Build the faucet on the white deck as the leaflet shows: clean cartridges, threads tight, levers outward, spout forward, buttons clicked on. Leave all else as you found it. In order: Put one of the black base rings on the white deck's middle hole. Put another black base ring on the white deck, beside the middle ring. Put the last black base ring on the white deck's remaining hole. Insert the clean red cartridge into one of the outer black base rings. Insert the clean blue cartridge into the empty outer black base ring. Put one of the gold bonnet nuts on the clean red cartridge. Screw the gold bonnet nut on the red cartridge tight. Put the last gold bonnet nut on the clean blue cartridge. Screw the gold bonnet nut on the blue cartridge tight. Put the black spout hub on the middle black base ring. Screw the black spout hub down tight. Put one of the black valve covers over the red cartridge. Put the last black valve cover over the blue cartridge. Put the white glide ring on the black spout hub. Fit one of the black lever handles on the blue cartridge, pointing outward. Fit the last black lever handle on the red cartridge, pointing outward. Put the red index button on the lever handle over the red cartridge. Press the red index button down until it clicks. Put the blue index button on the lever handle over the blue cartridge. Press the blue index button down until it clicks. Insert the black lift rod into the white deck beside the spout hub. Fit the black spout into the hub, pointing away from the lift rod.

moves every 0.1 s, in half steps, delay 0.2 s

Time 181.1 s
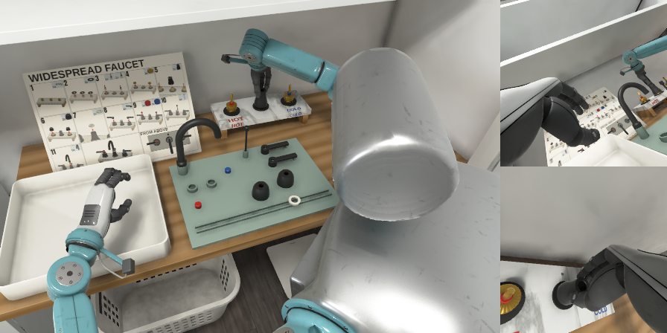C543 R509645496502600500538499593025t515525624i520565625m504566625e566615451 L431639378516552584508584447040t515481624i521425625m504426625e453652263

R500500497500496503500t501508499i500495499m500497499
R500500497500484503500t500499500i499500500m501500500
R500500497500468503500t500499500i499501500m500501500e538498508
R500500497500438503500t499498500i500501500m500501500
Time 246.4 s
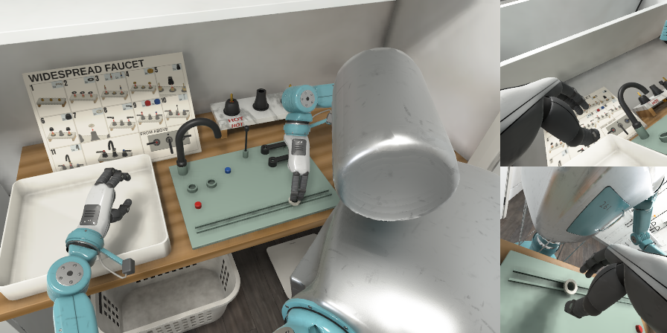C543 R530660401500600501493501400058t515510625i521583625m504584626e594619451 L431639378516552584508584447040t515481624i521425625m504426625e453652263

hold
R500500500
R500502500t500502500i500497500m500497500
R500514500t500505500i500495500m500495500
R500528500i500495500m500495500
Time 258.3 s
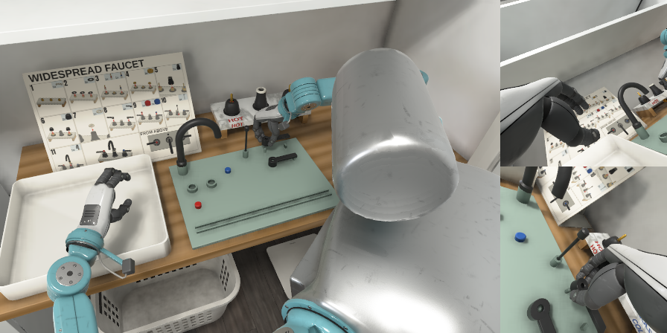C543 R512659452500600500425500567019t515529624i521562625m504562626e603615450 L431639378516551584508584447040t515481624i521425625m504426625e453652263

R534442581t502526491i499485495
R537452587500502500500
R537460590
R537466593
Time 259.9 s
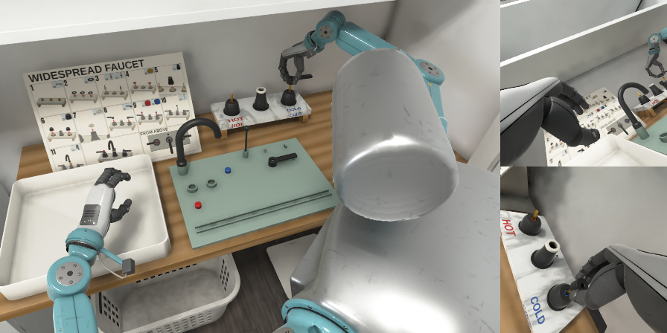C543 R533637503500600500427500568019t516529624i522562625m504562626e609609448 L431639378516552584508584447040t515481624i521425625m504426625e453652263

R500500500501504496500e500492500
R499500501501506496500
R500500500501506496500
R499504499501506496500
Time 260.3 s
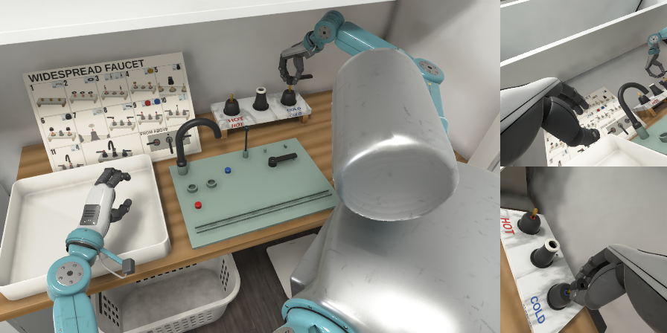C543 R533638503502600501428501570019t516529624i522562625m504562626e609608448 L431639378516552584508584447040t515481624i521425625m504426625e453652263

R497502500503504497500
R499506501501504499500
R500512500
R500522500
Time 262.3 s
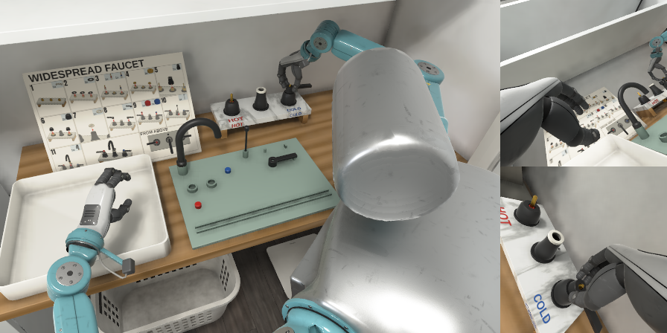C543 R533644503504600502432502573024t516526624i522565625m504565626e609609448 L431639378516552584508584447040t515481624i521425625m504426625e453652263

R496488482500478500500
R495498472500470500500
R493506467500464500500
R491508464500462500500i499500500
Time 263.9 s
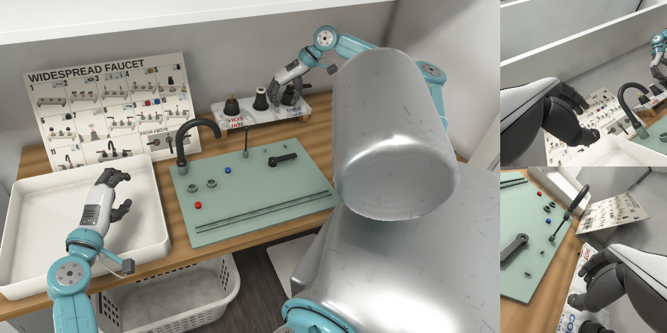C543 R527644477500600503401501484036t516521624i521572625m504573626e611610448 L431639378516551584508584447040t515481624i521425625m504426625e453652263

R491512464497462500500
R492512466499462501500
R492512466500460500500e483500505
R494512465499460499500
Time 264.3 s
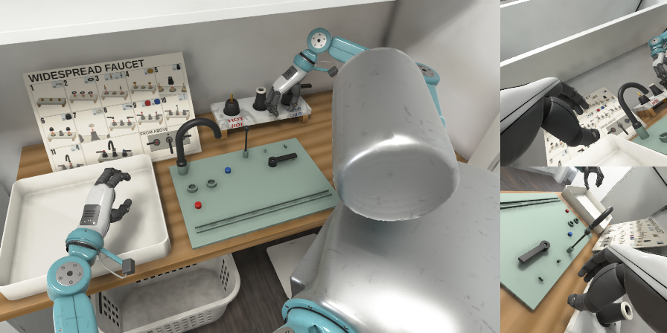C543 R525647469500600502410501457036t516521624i521572625m504573626e607611449 L431639378516551584508584447040t515481624i521425625m504426625e453652263

R491510464499460499500
R491514464499462499500
R491514464500462500500
R492512463497460500500
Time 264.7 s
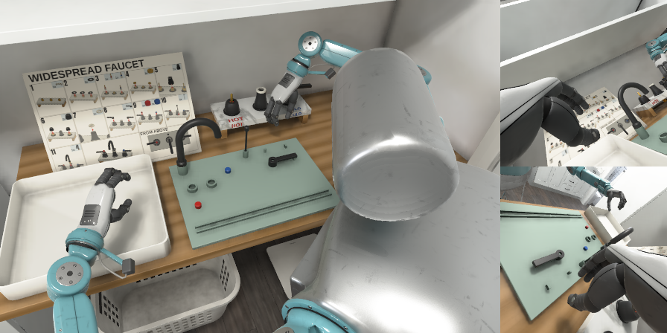C543 R524649462500600502426501433036t516521624i521572625m504573626e603612450 L431639378516552584508584447040t515481624i521425625m504426625e453652263

R492512463497460500500
R492514466499462499500
R492514466500462500500
R492514466500460500500
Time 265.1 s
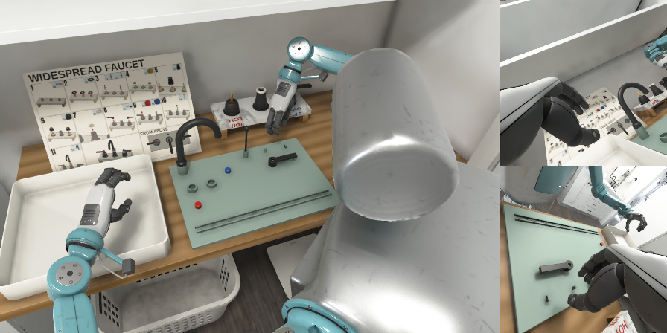C543 R522652454499600501448500414036t516521624i521572625m504573626e597614451 L431639378516552584508584447040t515481624i521425625m504426625e453652263

R492514463499460499500
R491514464499460499500
R492516466499462499500
R492516466500462500500e467504501
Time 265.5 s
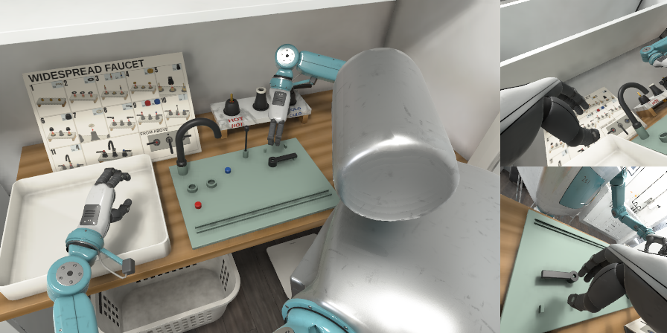C543 R520655447499600500475500403036t516521624i521572625m504573626e590616452 L431639378516552584508584447040t515481624i521425625m504426625e453652263

R492516466500462500500e467502501
R493516470500466500500
R495516477500474497500
R497514486500480497500
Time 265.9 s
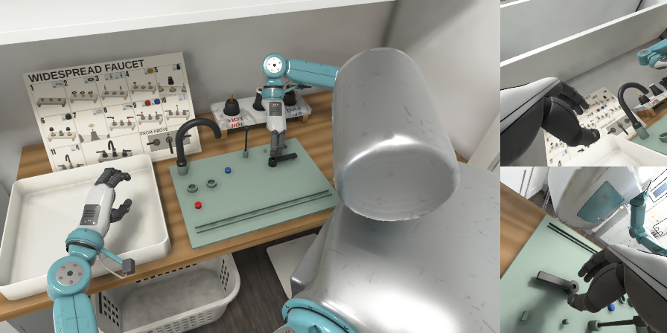C543 R519658440500600500503500400036t516521624i521572625m504573626e583617452 L431639378516551584508584447040t515481624i521425625m504426625e453652263

R499508493500490500500
hold
R500500500
R500500500500500500500
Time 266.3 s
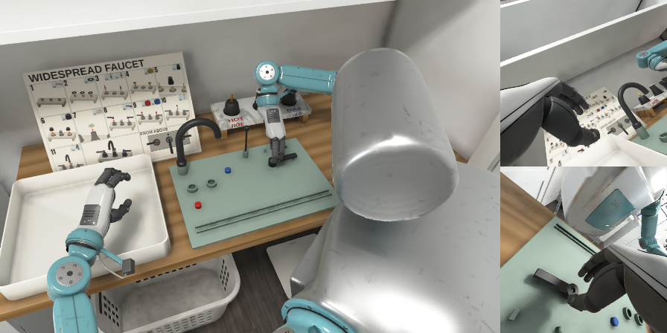C543 R518661437500600500515500401036t516521624i521572625m504573626e579619452 L431639378516551584508584447040t515481624i521425625m504426625e453652263

R500504500
R500518500
R499534501
R499538501
R500532500
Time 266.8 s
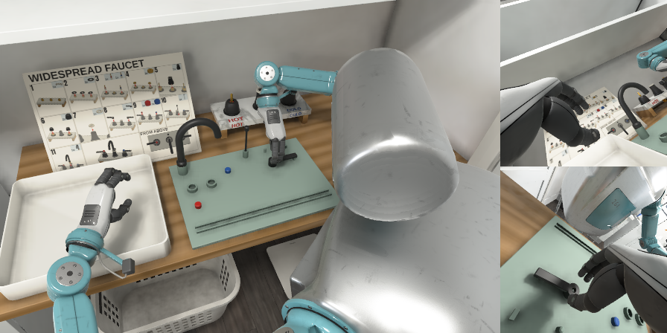C543 R518662437500600500515500401036t516521624i521572625m504573626e579620452 L431639377516551584508584447040t515481624i521425625m504426625e453652263

R501518499
hold
hold
hold
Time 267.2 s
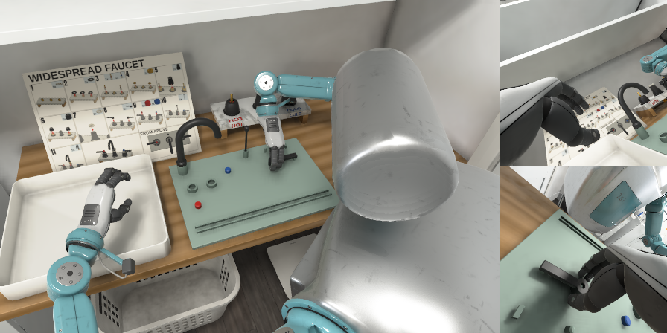C543 R518669437500600500515500401036t516521624i521572625m504573626e579622452 L431639378516552584508584447040t515481624i521425625m504426625e453652263

Rt500505500i500496500m500494499
hold
Rt500505500i500496500m500494500
Rt499504500i500496500m500495500
Rt499504500i500496500m500495500
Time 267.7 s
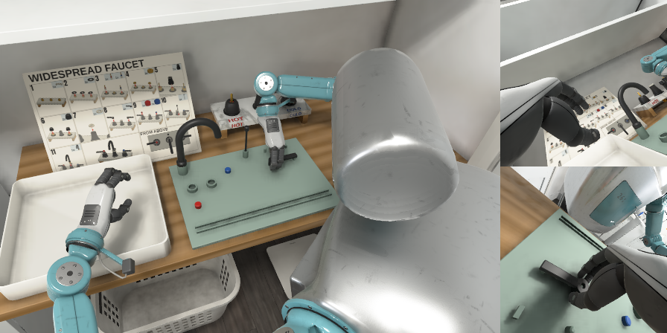C543 R518669437500600500515500401028t516525624i521569625m504568625e580622452 L431639378516551584508584447040t515481624i521425625m504426625e453652263

Rt500504500i500496500m500495500
Rt500499500i500496500m501500500
Ri500496500m500501499
Rt500502499i501500500m500498499
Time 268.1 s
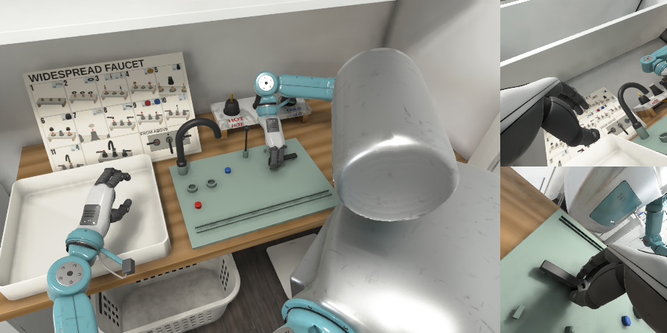C543 R518669437500600500515500401022t515528625i521565625m504564626e580622452 L431639378516551584508584447040t515481624i521425625m504426625e453652263

Rt501513497i500496498m500494498
Rt502520495i500491497m500492498
Rt501520494i499489496
R499496499m501492497
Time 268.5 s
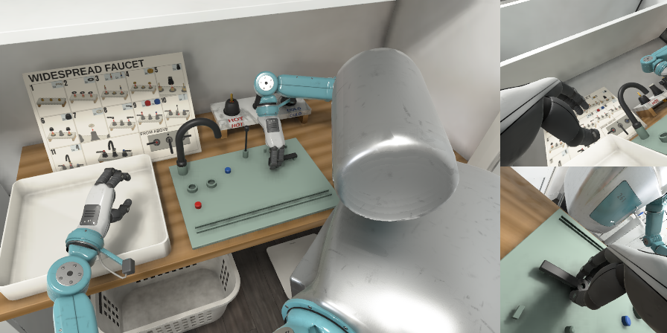C543 R518669437500600500515500401020t516529624i521563625m504564625e580622452 L431639378516551584508584447040t515481624i521425625m504426625e453652263

R499482501
R499464501500504500500
R499462504500512500500
R500468508500522500500
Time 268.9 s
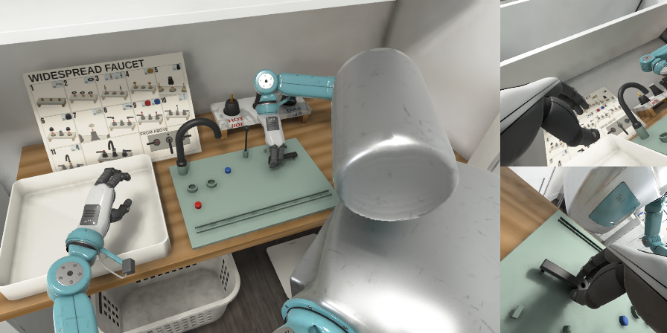C543 R518666437500600500514500401018t516530624i521563625m504564626e579622452 L431639378516552584508584447040t515481624i521425625m504426625e453652263

R497474517500532500500
R497474523500538500500t501519494
R495478524500538500500t501521493i499487496m500491497
R495480524500538500500t501524492i499485495m500490496e525484500
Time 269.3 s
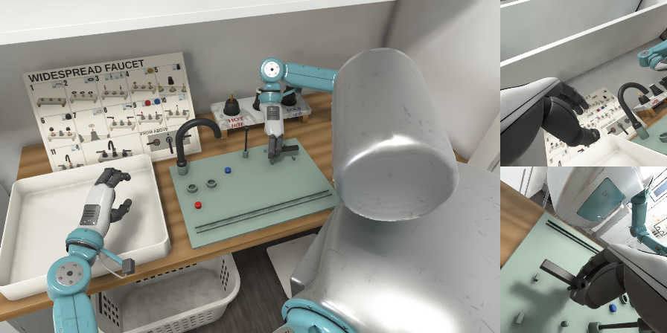C543 R517660440500600500496500400019t516530624i521563625m504564625e582619452 L431639378516551584508584447040t515481624i521425625m504426625e453652263

R494482525500540500500t502525491m501489496
R494482525500540500500
R492484527500538500500
R491486525500538500500t501522492i500487495m500490496
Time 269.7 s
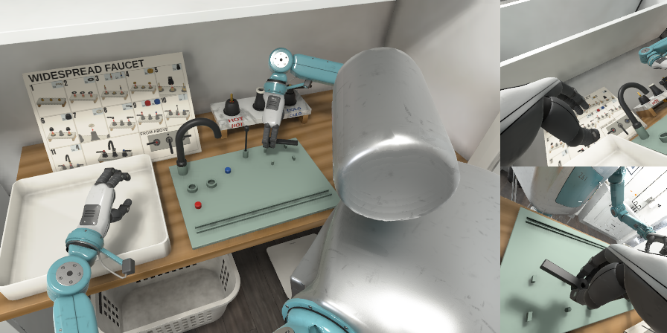C543 R516655445500600500468500405018t516530624i521562625m504563626e587616452 L431639378516551584508584447040t515481624i521425625m504426625e453652263

R491486525500540500500t501518495i500490497m500492497
R493486524500540500500
R491486525501538501500
R490488524501538501500t501518494
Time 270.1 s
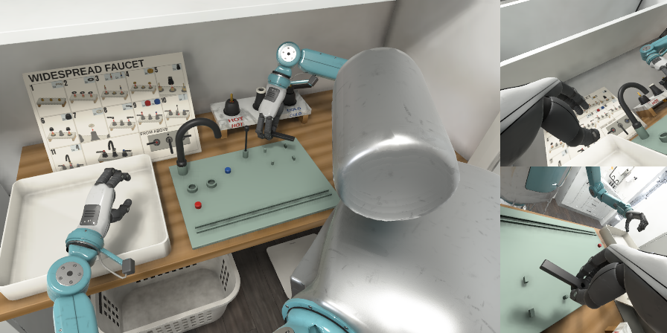C543 R515652450501600500442500418018t516530624i522562625m504563626e591615452 L431639378516551584508584447040t515481624i521425625m504426625e453652263

R490488524500538500500
R488488525500538500500
R487486524500540500500
R487486524500540500500
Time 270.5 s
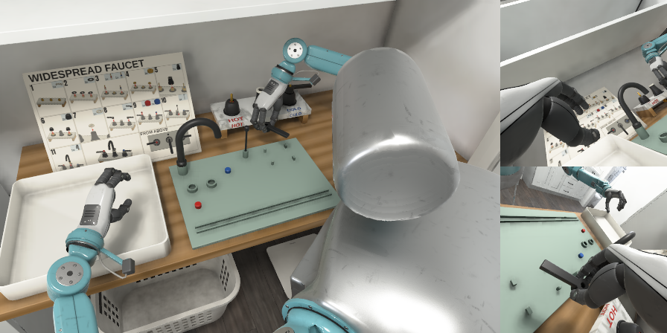C543 R512650455500600500422500438018t516530624i522562625m504563626e595614452 L431639378516551584508584447040t515481624i521425625m504426625e453652263

R488488522501538501500
R487490524501538501500
R487490524500540500500e506486500
R487488524500540500500
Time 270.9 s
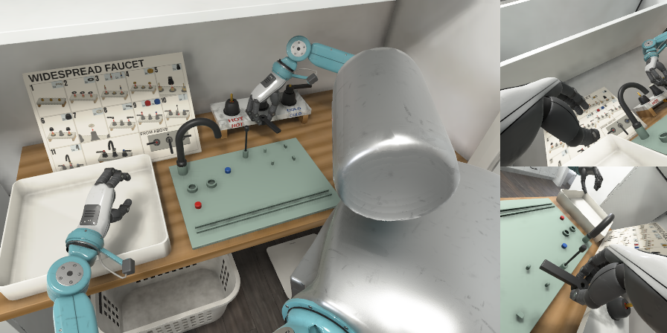C543 R510647461500600500407500462018t516530624i522562625m504563626e597613451 L431639378516551584508584447040t515481624i521425625m504426625e453652263

R485488522500538500500
R485490522500538500500
R484490521500540500500
R484490521501540501500
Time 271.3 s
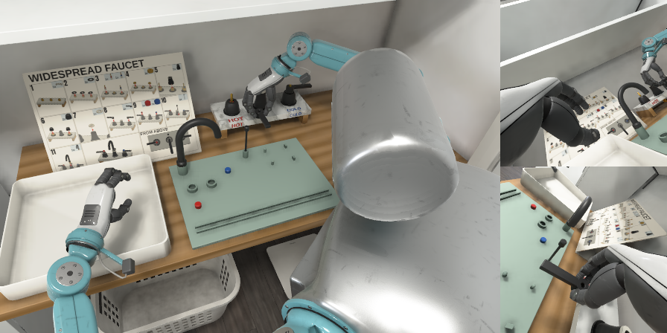C543 R507645465500600500400500490018t516530624i522562625m504563626e598611451 L431638378516551584508584447040t515481624i521425625m504426625e453652263

R484490521501538501500
R484490521500538500500m501491496
R484490521500540500500
R481490521500540500500
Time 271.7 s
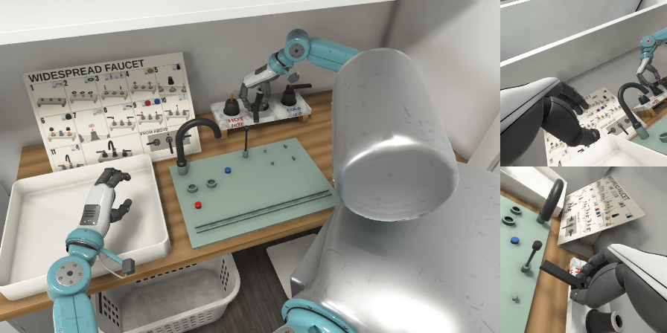C543 R503643470500600500402500519018t516530624i522562625m504563626e596610452 L431639378516552584508584447040t515481624i521425625m504426625e453652263

R481492521500538500500
R483492520500538500500
R483490520500540500500
R480490519500540500500
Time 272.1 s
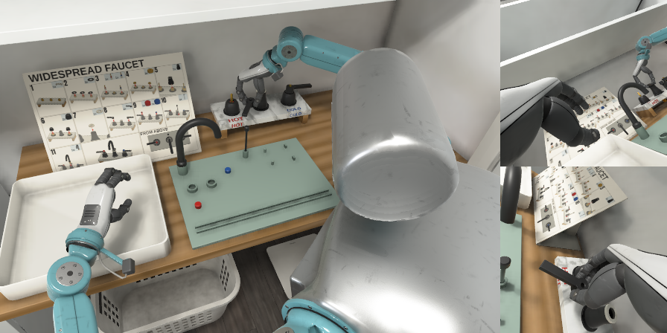C543 R500641475500600500411500546018t516529624i522562625m504563625e592610452 L431639378516552584508584447040t515481624i521425625m504426625e453652263

R480492519500540500500
R480494519500540500500
R480492519503538500500e460488499
R478492518501538499500e456486498
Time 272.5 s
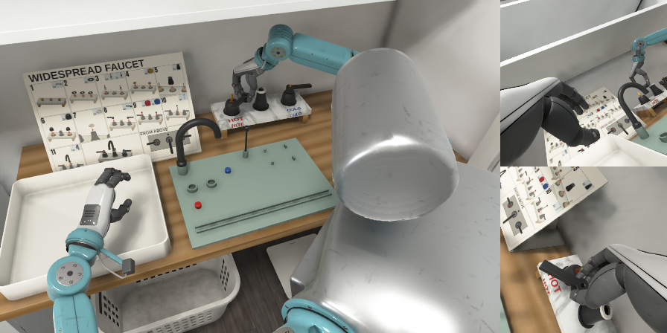C543 R496639479500600499428500570018t516529624i522562625m504563625e585609453 L431639378516552584508584447040t515481624i521425625m504426625e453652263

R479492515500538500500
R477494517500540500500
R477494517500540500500
R477494517500538500500
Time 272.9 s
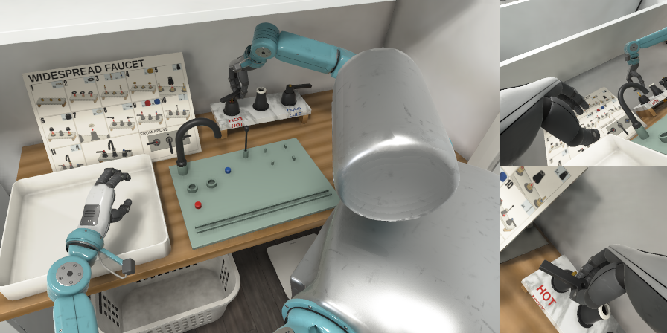C543 R491638482500600499450500587018t516529624i522562625m504563625e576607453 L431639378516552584508584447040t515481624i521425625m504426625e453652263

R479496515503536500500
R479498512503534500500
R483502508500526500500
R489504505500518500500
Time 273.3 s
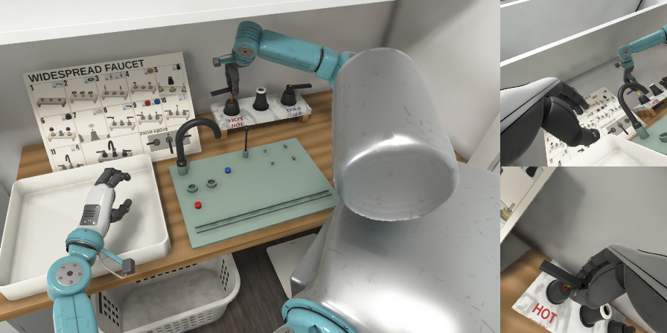C543 R486637486500600500476500597018t516529624i522562625m504563625e565605451 L431639378516552584508584447040t515481624i521425625m504426625e453652263

R494504503500510500500
hold
R500500500
hold
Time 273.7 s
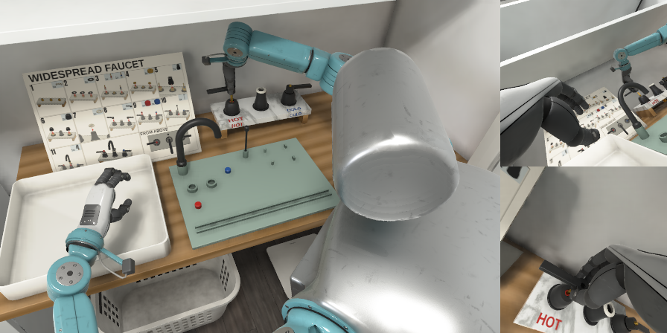C543 R484637487500600500488500599018t516529624i522562625m504563625e558605449 L431639378516552584508584447040t515481624i521425625m504426625e453652263

hold
R500500500501500501500
R500502500501500504500
R500504500501500507500
R500506500
R501510501
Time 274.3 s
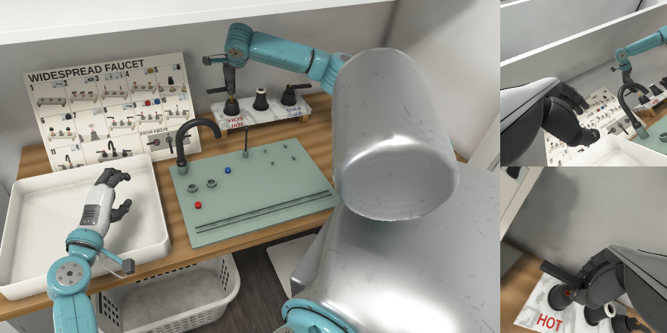C543 R484638487498600500488499599018t516529624i522562625m504563625e559605449 L431639378516551584508584447040t515481624i521425625m504426625e453652263

R500514500501500501500
R501520499
R500526500
R500530500
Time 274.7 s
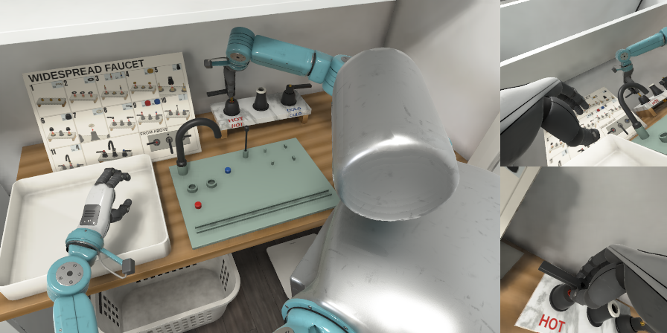C543 R484640487496600501488498599018t516529624i522562625m504563625e560607449 L431639378516551584508584447040t515481624i521425625m504426625e453652263

R500524500e504504501
R500514500
hold
R500500500
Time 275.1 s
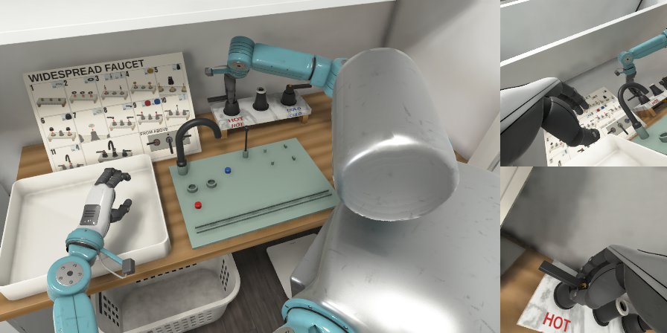C543 R484646487496600501488498599018t516529624i522562625m504563625e561609450 L431639378516552584508584447040t515481624i521425625m504426625e453652263

hold
Rt501513496i499493497m501493497
Rt500505499i500497499m500498499
Rt500499500i500501500m500501500
Rt500499500i500501500m500501500
